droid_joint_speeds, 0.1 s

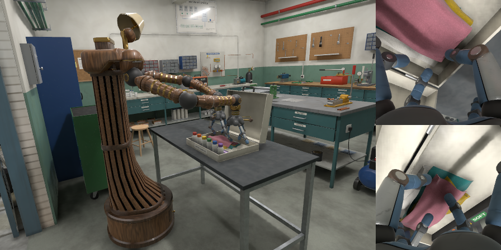R joints 47 72 -92 80 73 -84 -159, 767 -336 61, 0 0 -100, -98 -22 0, 45, tips 0 -32 179, 143 0 160, 0 32 179, -146 0 158. L joints 3 81 -103 72 85 -75 80, 700 -138 62, 0 0 -100, -99 -15 0, 44, tips 0 32 179, 143 0 160, 0 -32 179, -146 0 158. Torso joints 362. Base. Camera 203 -1811 590, 14 96 -26, 99 -16 -5

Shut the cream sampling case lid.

[-0.02, 0.00, 0.01, -0.03, 0.00, 0.00, -0.01, 0.77, 0.000, 0.000, 0.000, 0.000, 0.000, 0.000, 0.000, 0.000, 0.000, 0.000, 0.000, 0.000, 0.02, 0.01, 0.01, 0.00, 0.01, -0.01, -0.02, 0.78, 0.000, 0.000, 0.000, 0.000, 0.000, 0.000, 0.000, 0.000, 0.000, 0.000, 0.000, 0.000, 0.000, 0.000, 0.000, 0.00]
